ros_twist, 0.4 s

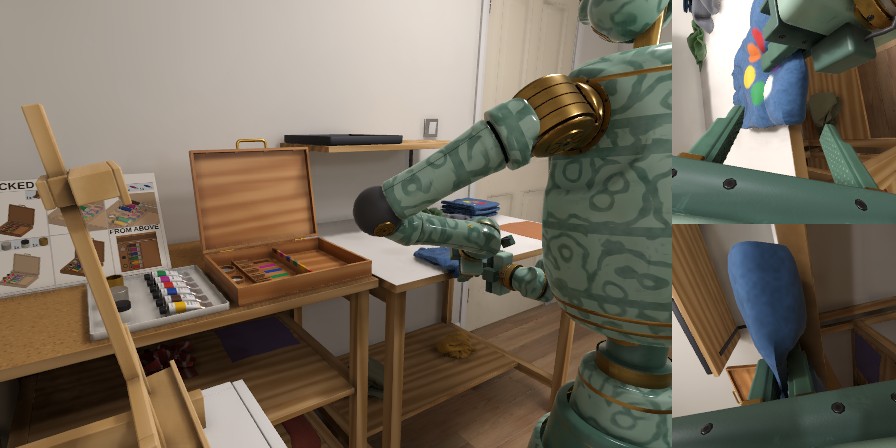R 448 -8 15, 100 9 -3, -3 -1 -100, 8. L 399 76 45, 71 -43 -55, -47 30 -83, 78. Base. Camera -382 841 397, 87 -44 -23, -45 -89 0

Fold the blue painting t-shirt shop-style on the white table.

right_twist: {linear: {x: 0.000, y: 0.000, z: 0.000}, angular: {x: 0.00, y: 0.00, z: 0.00}}
right_gripper: {position: 0.004}
left_twist: {linear: {x: -0.015, y: 0.004, z: -0.050}, angular: {x: -0.29, y: -0.49, z: 0.15}}
left_gripper: {position: 0.078}
cmd_vel: {linear: {x: 0.000, y: 0.000}, angular: {z: 0.000}}
